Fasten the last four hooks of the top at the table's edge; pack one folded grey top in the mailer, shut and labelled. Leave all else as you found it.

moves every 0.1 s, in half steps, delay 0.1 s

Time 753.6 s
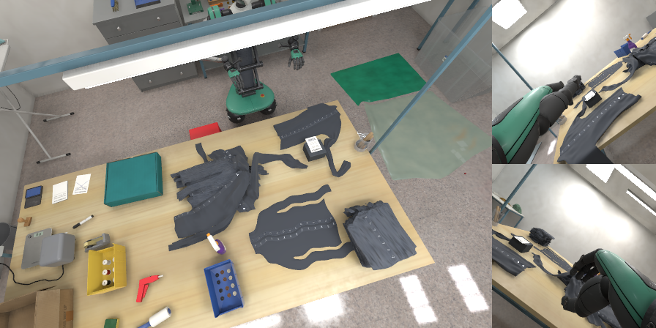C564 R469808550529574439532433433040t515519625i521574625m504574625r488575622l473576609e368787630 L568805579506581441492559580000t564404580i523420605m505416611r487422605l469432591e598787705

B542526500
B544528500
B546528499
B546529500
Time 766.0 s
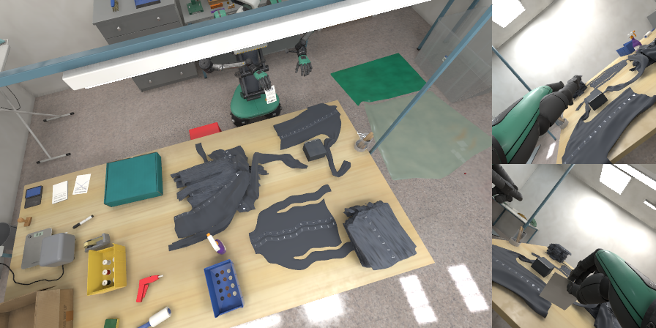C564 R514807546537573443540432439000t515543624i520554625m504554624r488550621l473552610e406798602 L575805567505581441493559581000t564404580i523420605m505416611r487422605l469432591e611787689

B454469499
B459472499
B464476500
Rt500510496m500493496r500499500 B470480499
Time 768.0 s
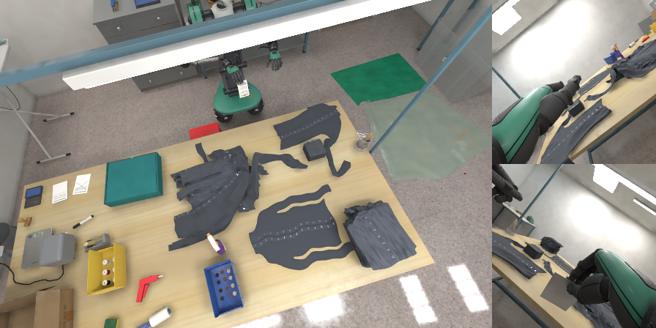C564 R466808561536573442539432438000t514543624i520554625m503553624r488549621l473552610e357798620 L527805581504581441493559581000t564404580i523420605m505416611r487422605l469432591e562787707

B500450500
B500447500
B500444499
B500441499
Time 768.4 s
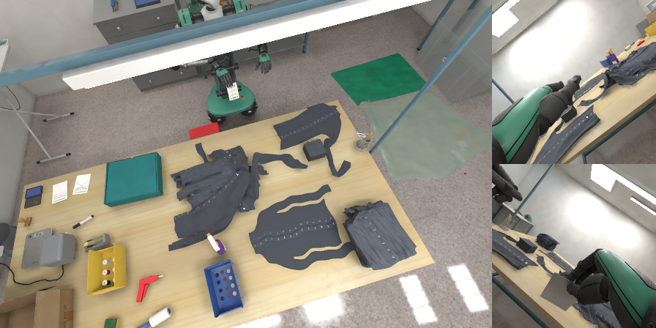C564 R449808557537573442539432438000t514543624i520554625m503553624r488549621l473552610e338798615 L510805577504581441494559581000t564404580i523420605m505416611r487422605l469432591e543787702

B500439500
B500437500
B500434500
B500432499
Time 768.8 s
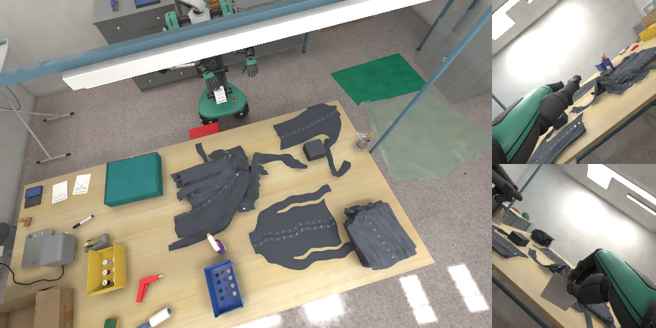C564 R422808550536573442539432438000t514543624i520554625m503553624r488549621l473552610e315798609 L483805570504581441494559581000t564404580i523420605m505416611r487422605l469432591e520787696

B500430499
B500428499
B500426500
B500426500
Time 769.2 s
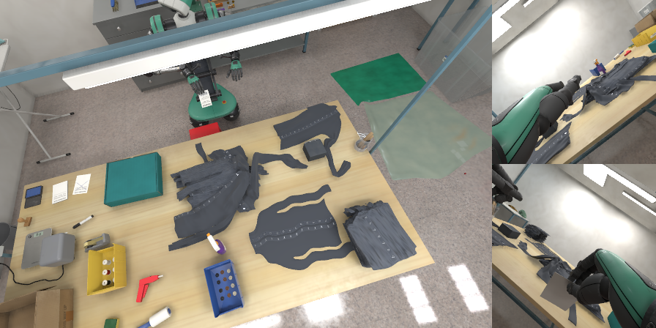C564 R395808543536573442539432438000t514543624i520554625m503553624r488549621l473552610e287798603 L456805563504581441494559581000t564404580i523420605m505416611r487422605l469432591e493787688

B500425499
B500424499
B500423500
B500424500
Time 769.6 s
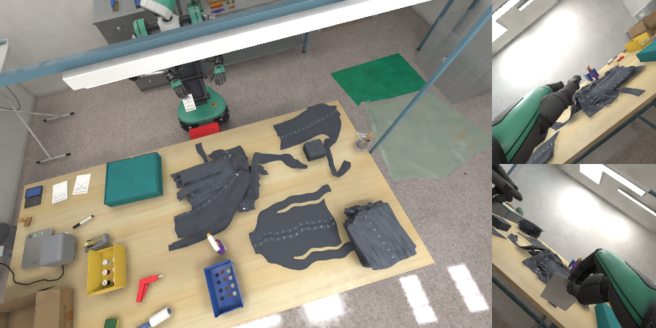C564 R365808535536573442539432438000t514543624i520554625m503553624r488549621l473552610e258798595 L426805555504581441494559581000t564404580i523420605m505416611r487422605l469432591e464787681

B500424499
B500424499
B500423500
B500424500
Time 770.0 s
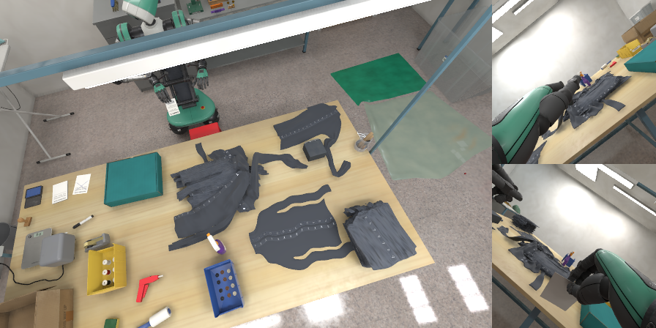C564 R339808529536573442539432438000t514543624i520554625m503553624r488549621l473552610e229798588 L400805548504581441494559581000t564404580i523420605m505416611r487422605l469432591e434787673

B500425499
B500427499
B500428499
B500430500
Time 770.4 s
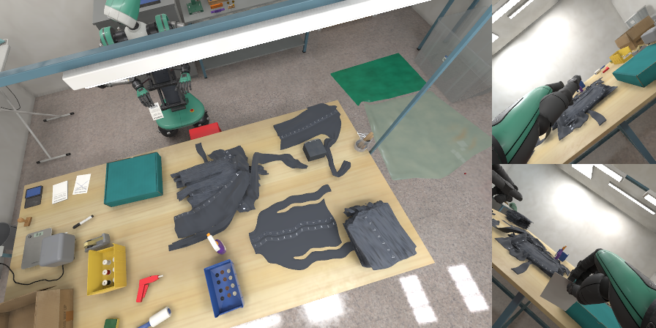C564 R310808521536573442539432438000t514543624i520554625m503553624r488549621l473552610e199798580 L371805541504581441494559581000t564404580i523420605m505416611r487422605l469432591e405787665

B500431500
B500433500
B500435499
B500438499
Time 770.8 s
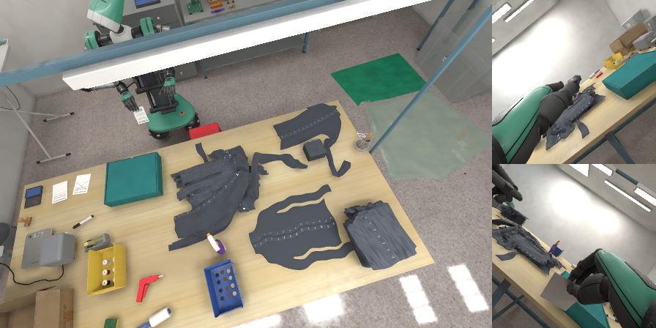C564 R280808514536573442539432438000t514543624i520554625m503553624r488549621l473552610e172798574 L341805533504581441494559581000t564404580i523420605m505416611r487422605l469432591e378787658

B500441500
B500443500
Rt499511496i500490496 B500446500
B500449499
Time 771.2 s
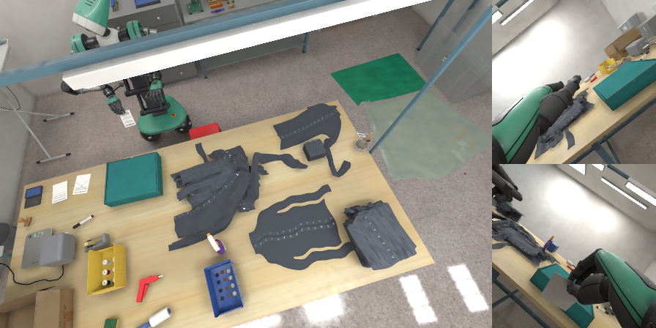C564 R257808508536573442539432438000t514543624i520554625m503553624r488549621l473552610e149798568 L318805527504581441494559581000t564404580i523420605m505416611r487422605l469432591e355787652

B500453499
B500456499
B500460500
B500463500
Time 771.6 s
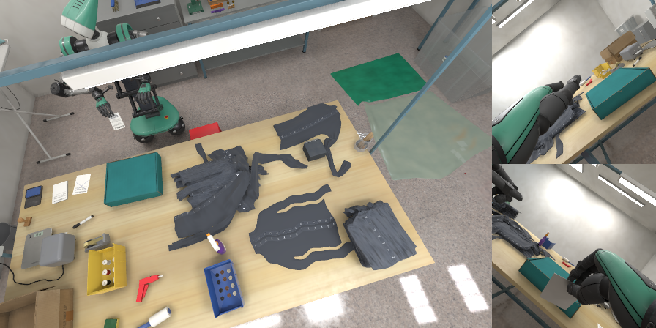C564 R238808503536573442539432438000t514543624i521553624m503553624r488549621l473552610e130798563 L299805522504581441495559581000t564404580i523420605m505416611r487422605l469432591e336787647

B500467500
B500471500
B500475500
B500479500
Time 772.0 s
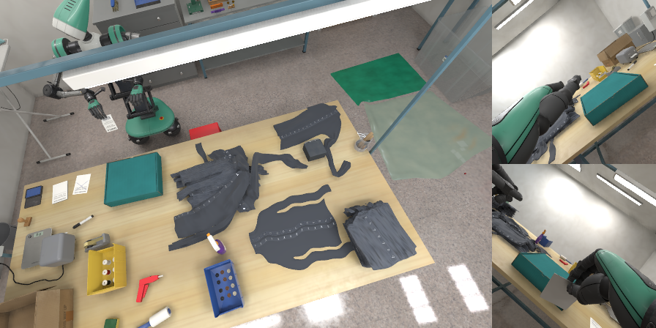C564 R226808500536573442539432438000t514543624i521553624m503553624r488549621l473552610e117798560 L287805519504581441495559581000t564405580i523420605m505416611r487422605l469432591e323787644

B500483500
B500487500
B500491500
hold
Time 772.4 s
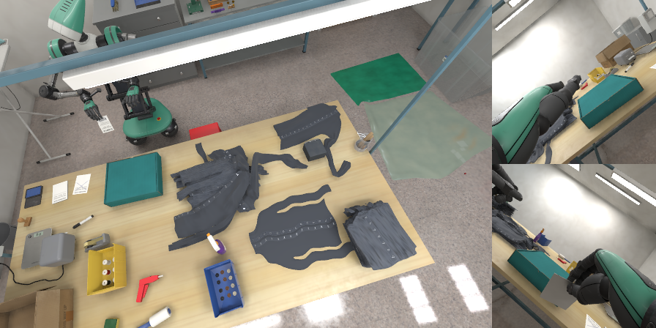C564 R220808499536573442539432438000t514543624i521553624m503553624r488549621l473552610e110798558 L281805518504581441495559581000t564404580i523420605m505416611r487422605l469432591e316787642

B501499500
B504500500
B508500500
B512500500
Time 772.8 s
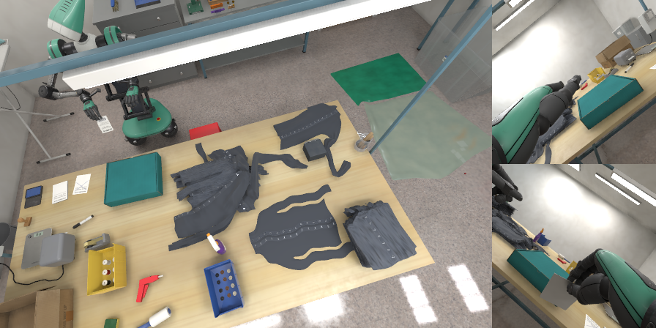C564 R219807498536573442539432438000t514543624i521553624m503553624r488549621l473552610e109798558 L280805518504581441494559581000t564405580i523420605m505416611r487422605l469432591e315787642

B517500500
B521500500
B525500500
B527500499
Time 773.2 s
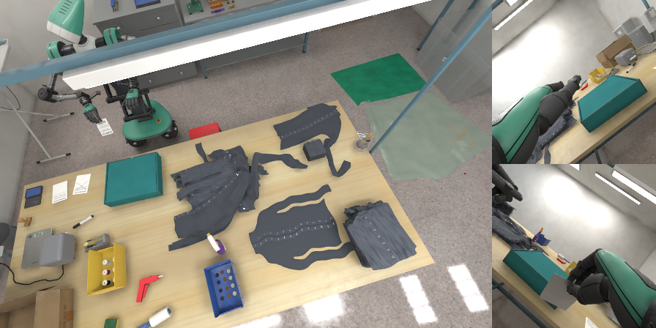C564 R221807491536573442539432438000t514543624i521553624m503553624r488549621l473552610e110798552 L282805510504581441495559581000t564404580i523420605m505416611r487422605l469432591e317787636

B531500500
B534500500
B537500500
B539500499
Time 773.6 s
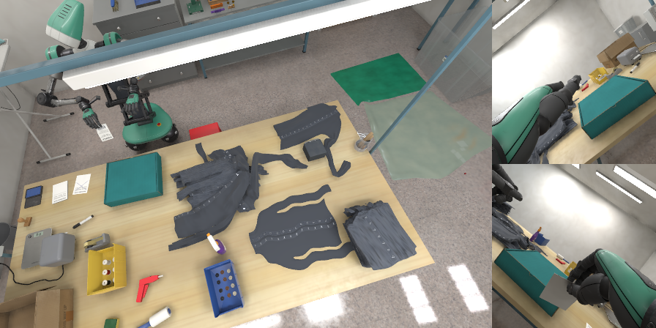C564 R224807479536573442539432438000t514543624i521553624m503553624r488549621l473552610e113798540 L285805498504581441495559581000t564404580i523420605m505416611r487422605l469432591e320787624

B542500500
B544500500
B545500500
B545500500
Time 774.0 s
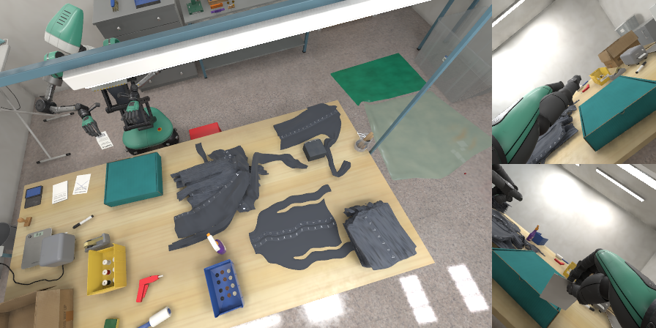C564 R228807462536573442539432438000t514543624i521553624m503553624r488549621l473552610e117798524 L289805482504581441495559581000t564404580i523420605m505416611r487422605l469432591e324787608

Rt501512496m501493496 B546500500
B547500500
B548500499
B547500500
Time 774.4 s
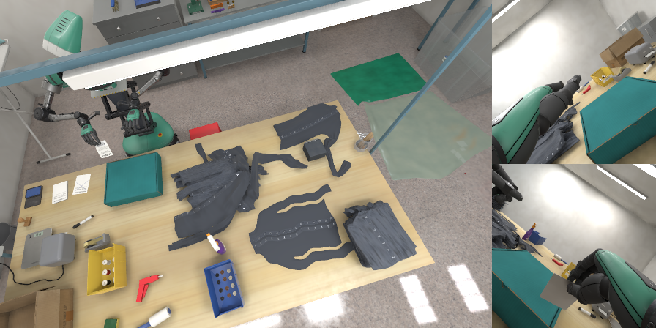C564 R232807444536573442539432438000t515543624i521553624m503553624r488549621l473552610e122798506 L293805464504581441495559581000t564404580i523420605m505416611r487422605l469432591e328787590

B546500500
B544500500
B543500500
B541500500
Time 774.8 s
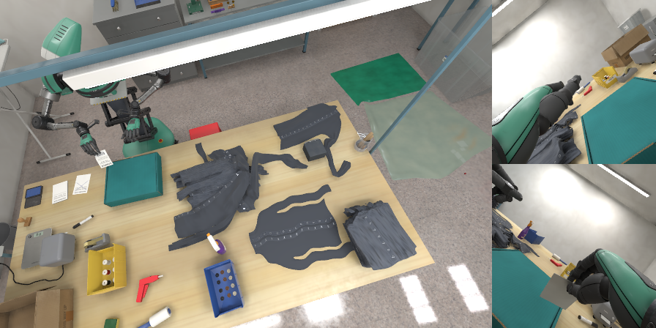C564 R237808426536573442539432438000t515543624i521553624m504553624r488549621l473552610e126798489 L298805446504581441495559581000t564404580i523420605m505416611r487422605l469432591e332787572

B540500500
B537500499
B534500500
B530500500
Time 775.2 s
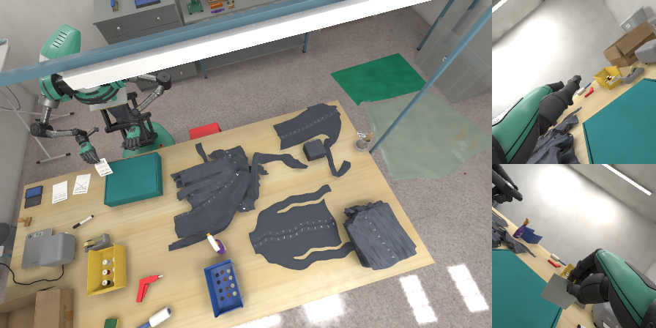C564 R240808411536573442538432438000t515543624i521553624m504553624r488549621l473552610e130798473 L301805430504581441495559581000t564404580i523420605m505416611r487422605l469432591e336787556

B527500500
B524500500
B521500500
B517500500
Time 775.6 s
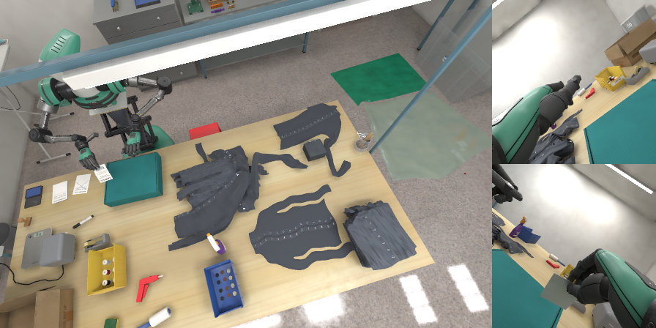C564 R243808401536573442538432438000t515543624i521553624m504553624r488549621l473552610e132798462 L304805420504581441495559581000t564404580i523420605m505416611r487422605l469432591e339787546

B512500500
B508500500
hold
hold
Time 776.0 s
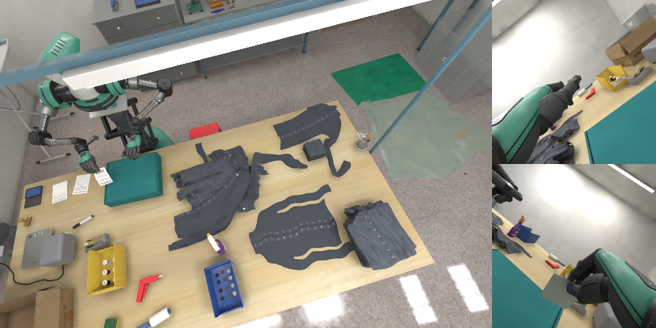C564 R244808396536573442538432438000t515543624i521553624m504553624r488549621l473552610e134798457 L305805416504581441495559581000t564404580i523420605m505416611r487422605l469432591e340787540

hold
Li500498501
Lt499498498i500486506m500495503r500498502
Lt496495497i501464507m500472509r499484508l499494504
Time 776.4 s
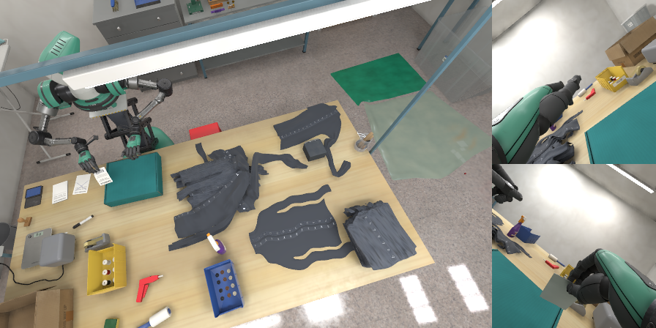C564 R244807397536573442538432438000t515543624i521553624m504553624r488549621l473552610e134798457 L305805416504581441495559581000t564404580i523419606m505416611r487422605l469432591e340787540

Lt496494495i503448496m499451505r498460507l497477508
Lt493495497i503457489m499441488r497444495l494461504
Lt494496498i502475486m499465487r497455488l493456491
Li501490491m500484489r498475485l495472489
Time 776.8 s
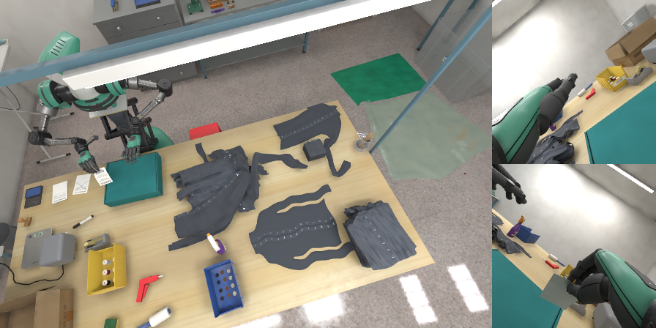C564 R244808397536573442538432438000t515543624i521553624m504553624r488549621l473552610e134798457 L305805416504581441495559581022t558398576i526364604m504357612r484371610l464400599e340787540

Lt498499500i500498498l498489493
Lt500506505i495516515m500514509r500501500l500499499
Lt498519511i490549529m499557519r501537518l502516511
Lt489533512i491578525m501595493r505583505l508554512
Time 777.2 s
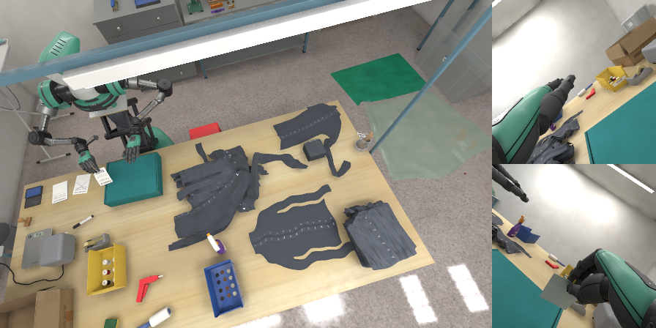C564 R244808397536573442538432438000t515543624i521553624m504553624r488549621l473552610e134798457 L305805416504581441495559581021t555399579i524367608m504360613r483361605l461382590e340787540

Lt476543504i496573510m502585460r507592469l515575486
Lt471541495i500544499m501546455r506559445l514560461
Lt479528496l512525460
Lt489512495i500505499
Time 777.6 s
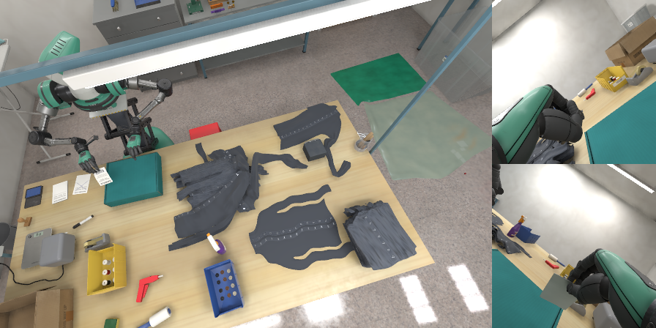C564 R244808397536573442538432438000t515543624i521553624m504553624r488549621l473552610e134798457 L305805416504581441495559581000t534441585i517445626m505455585r489457583l474458581e340787540

Lt496505498m501501494l500500494
R504500501 L499502496502504500500t497503498i500504499l500500498
R513504503500502500500 L495506487504514499500t498502499i500502499
R524508504500504500500 L492510477505524497500i500502499
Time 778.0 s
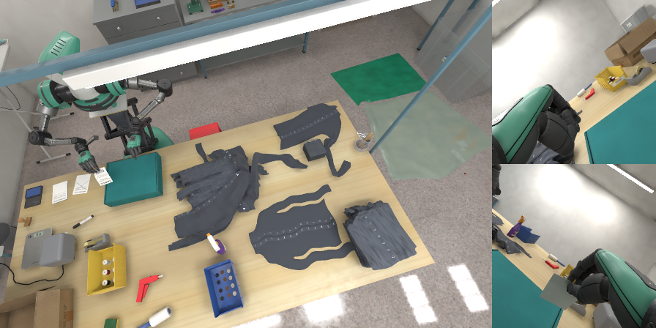C564 R244808397536573442538432438000t515543624i521553624m504553624r488549621l473552610e134799457 L305805415503581442496558581000t522455581i517450625m506457574r490459566l478461560e340787540

R536512506500506500500 L491514471505532497500i500501500
R542514504500508500500 L490516467505534497500i500498501
R545516506502508500500 L490514466508536498500i500498501
R545516506502508501500 L490514466508536498500
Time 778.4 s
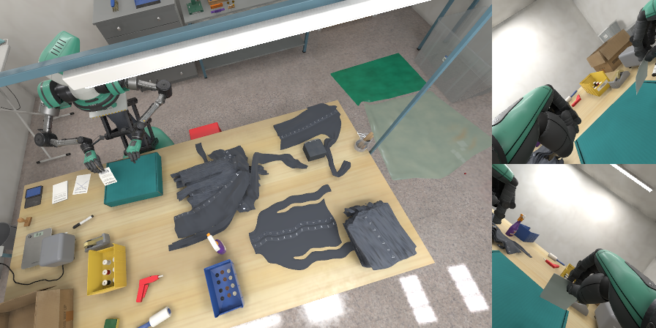C564 R251810398533573441536432436000t515543624i521553624m504553624r488549621l473552610e141802456 L302809410493584446515554582000t521456580i517452625m506457574r490459566l478461560e340785535

R545514506500508502500e554510493 L490512466507536496500
R545514508500508500500e554508495 L490516466507534496500
R543514508500508500500 L490514466507536496500
R543518508502508500500 L488516466505536497500
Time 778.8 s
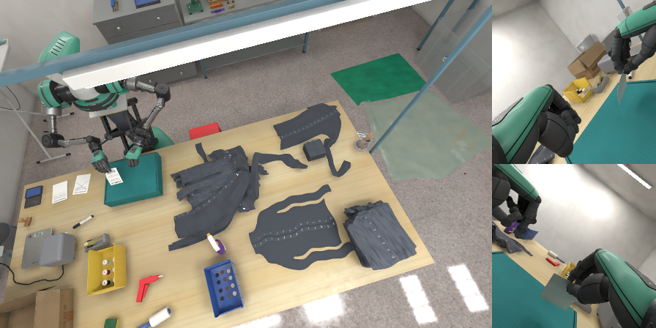C564 R260814399529574440532433433000t515543624i521553624m504553624r488549621l473552610e152805454 L300812403482587454536549580000t521456580i517452625m506457574r490459566l478461560e339783526

R543518508502508500500 L486514466505536497500
R542520510502506500500 L486516466507536496500
R540522511500506502500 L487514464507536496500
R537522509500506502500 L488514466505536497500
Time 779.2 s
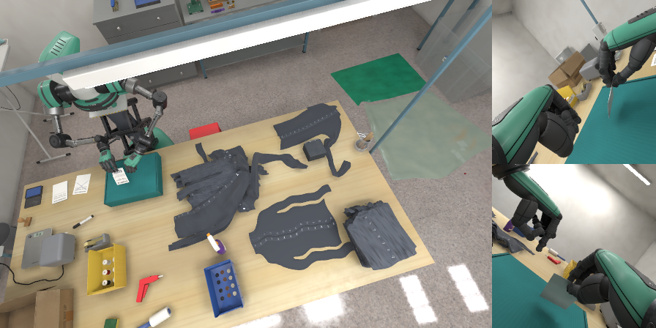C564 R269818400526575439529434431000t515543624i521553624m504553624r488549621l473552610e163807455 L297816396474590464556544570000t521456580i517452625m506457574r490459566l478461560e334788514

R531518509 L488514468505532497500
R521516509502504500500e525502502 L484516477505524497500
R508520515 L474518488504512499500
R500526518 L464524496e492504492
